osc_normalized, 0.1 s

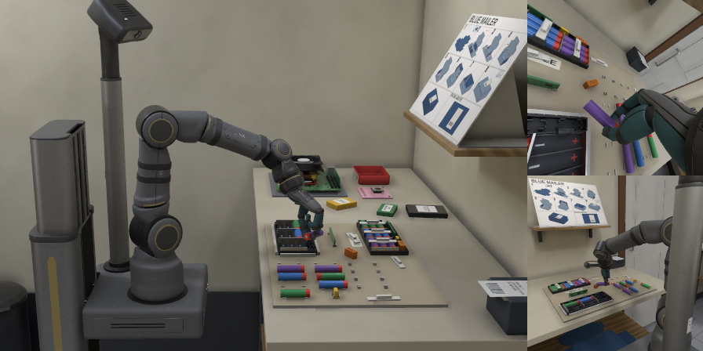R 438 26 73, -3 -4 -100, 77 -64 0, 5, tips 13 27 104, 13 52 105, 6 37 53. Base. Camera 264 -1561 668, 3 96 -27, 100 -3 1

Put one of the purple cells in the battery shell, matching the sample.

[-0.015, 0.038, -0.004, -0.008, 0.008, 0.174, 1.00, 0.000, 0.000, 0.000, 0.000, 0.000, 0.000, 0.000, 0.000, 0.000, 0.000, 0.000, 0.000]
